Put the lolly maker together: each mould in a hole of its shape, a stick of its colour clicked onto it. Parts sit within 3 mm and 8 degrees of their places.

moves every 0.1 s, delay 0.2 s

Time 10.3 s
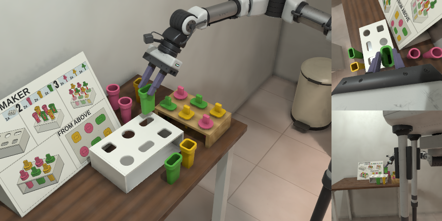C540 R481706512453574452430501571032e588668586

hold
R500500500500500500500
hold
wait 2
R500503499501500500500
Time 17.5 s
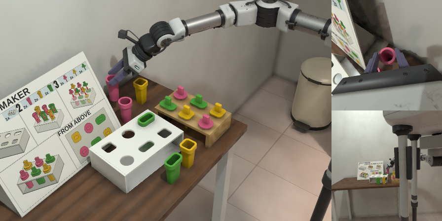C540 R453712546426567491489501599045e582669580

R511472461
R512482456
R513491452
R513498451e492488486
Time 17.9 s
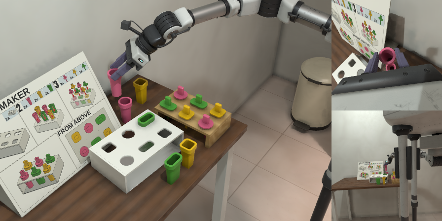C540 R457701531426567491489501599045e581661578

R513501451
R514503452
R513508456
R510512463
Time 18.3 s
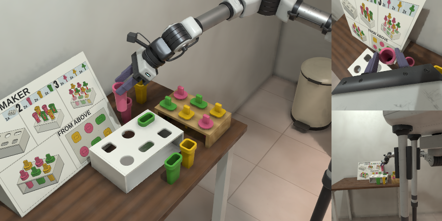C540 R463701510426567491489501599045e578657571

R507512474
R505509485500500500500
R502504494
hold
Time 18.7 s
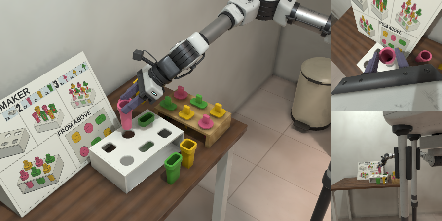C540 R467706498426567492489500599045e575658567

R500500499
hold
R500500500
hold
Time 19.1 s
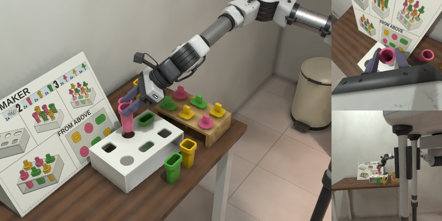C540 R467706498426567492489501599045e574658566

hold
R500504501
R500510501
R499520501500501501500
R499528500
R500533500e498516500
